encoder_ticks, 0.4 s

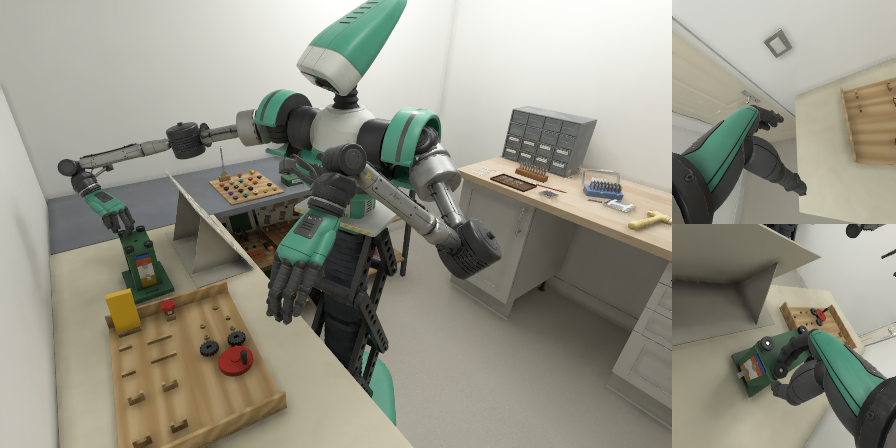R joints 69 59 -73 25 111 -108 -138, 383 -571 1031, 0 0 -100, -25 97 0, 31, tips 15 23 124, 23 69 125, 6 70 125, -10 40 66, -21 39 60. L joints 52 45 -27 114 47 -101 36, 494 226 1235, 0 0 -100, -100 0 0, 96, tips 15 12 123, 21 -106 124, 4 -106 125, -13 -107 122, -28 -104 102. Torso joints 417. Base. Camera 874 546 1631, -73 -48 -48, -55 83 2
2836,2719,1213,2331,3311,822,475,31,15,23,124,23,69,125,6,70,125,-10,40,66,-21,39,60,2639,2558,1738,3343,2588,894,2462,96,15,12,123,21,-106,124,4,-106,125,-13,-107,122,-28,-104,102,417,0,0,2048

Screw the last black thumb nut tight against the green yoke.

2836,2714,1213,2322,3308,822,472,31,15,23,124,23,69,125,6,70,125,-10,40,66,-21,39,60,2639,2557,1737,3343,2588,894,2463,96,15,12,123,21,-106,124,4,-106,125,-13,-107,122,-28,-104,102,417,0,0,2048
